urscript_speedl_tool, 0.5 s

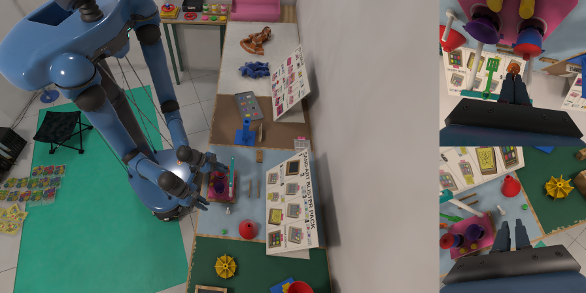R -94 1037 362, 61 77 -19, -31 0 -95, 16. L -1 1046 546, 82 57 -8, 9 0 100, 7. Base. Camera 1191, -2 84 55, 100 3 0

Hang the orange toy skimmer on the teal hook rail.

speedl(in_tool([-0.001, 0.000, 0.000, 0.00, 0.00, 0.00]), a=5) # right
rq_move(104) # right
speedl(in_tool([0.000, 0.000, 0.000, 0.00, 0.00, 0.00]), a=5) # left
rq_move(196) # left
set_base([0.000, 0.000, 0.000])
